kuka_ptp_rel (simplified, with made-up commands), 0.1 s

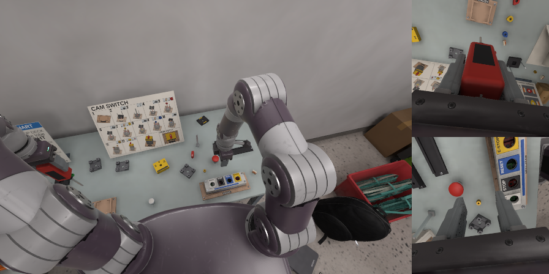R joints -10 21 45 98 0 16 -82, 383 -131 157, 1 0 -100, -100 -5 -1, 46. L joints 46 11 23 97 0 48 -38, 323 459 340, 1 1 -100, -14 99 0, 46. Torso joints 886. Base. Camera 13 -9 891, 56 -7 -82, -12 -99 0

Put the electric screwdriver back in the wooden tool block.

R: PTP_REL {A1 0.02, A2 0.09, A3 -0.04, A4 -0.10, A5 0.02, A6 0.07, A7 -0.04}
L: PTP_REL {A1 -0.07, A2 0.07, A3 -0.01, A4 -0.07, A5 -0.03, A6 0.03, A7 0.08}
L: GRIP(36.2)
SET_base({forward 14.2, left 27.6, turn_left 0.00})
